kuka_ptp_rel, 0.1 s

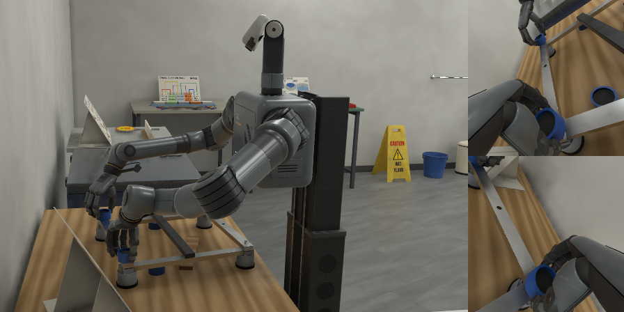R joints 2 63 -12 102 77 -54 -28, 524 -383 100, -1 -2 -100, 77 63 -1, 45, tips 16 16 123, 26 78 125, 6 77 125, -15 71 121. L joints 55 52 -83 117 48 -38 21, 467 -6 96, 0 0 -100, -41 91 0, 45, tips 17 -16 123, 26 -78 124, 6 -77 124, -15 -71 121. Torso joints 734. Base. Camera 546 1445 712, -25 -94 -22, -97 25 3

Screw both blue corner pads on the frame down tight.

R: PTP_REL {A1 -2.16, A2 -2.68, A3 0.59, A4 2.26, A5 -10.68, A6 -0.24, A7 13.17}
R: GRIP(30.5)
R: SET_thumb({thumb_x -0.8, thumb_y -0.1, thumb_z -1.0})
L: PTP_REL {A1 3.79, A2 -0.76, A3 -1.40, A4 -2.16, A5 13.04, A6 0.45, A7 -15.23}
L: GRIP(29.1)
L: SET_thumb({thumb_x -0.9, thumb_y 0.4, thumb_z 0.0})
